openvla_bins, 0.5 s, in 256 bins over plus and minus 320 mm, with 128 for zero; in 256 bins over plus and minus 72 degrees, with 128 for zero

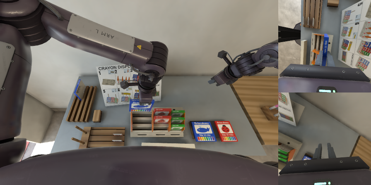R 397 -65 613, 0 17 99, 82 -56 10, 18. L 14 44 556, -11 54 83, -4 -84 54, 12. Base. Head 0 57. Camera 773, 0 -54 -84

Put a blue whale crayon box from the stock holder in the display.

128 128 128 128 128 128 43 133 130 130 128 130 131 0 128 128 128 128 128
